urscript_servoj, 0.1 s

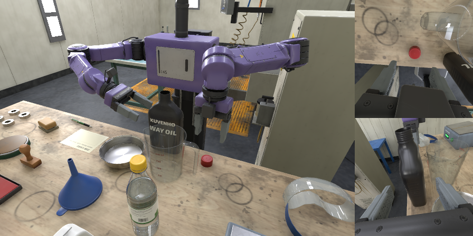R joints 91 42 86 100 137 44 -77, 498 43 142, -4 93 -38, 100 4 0, 86. L joints 122 57 65 99 -37 -110 67, 510 293 123, 0 0 -100, -11 -99 0, 70. Torso joints 721. Camera 1011 403 479, -79 -35 -51, -40 91 0
servoj([1.5955, 0.7353, 1.4970, 1.7540, 2.3844, 0.7679, -1.3408]) # right
rq_move(22) # right
servoj([2.1290, 0.9978, 1.1390, 1.7211, -0.6533, -1.9206, 1.1674]) # left
rq_move(66) # left
set_torso([0.721])

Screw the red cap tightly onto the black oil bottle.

servoj([1.5946, 0.7373, 1.4970, 1.7561, 2.3845, 0.7668, -1.3414]) # right
servoj([2.0545, 1.0203, 1.1227, 1.7612, -0.7691, -1.8066, 1.1284]) # left
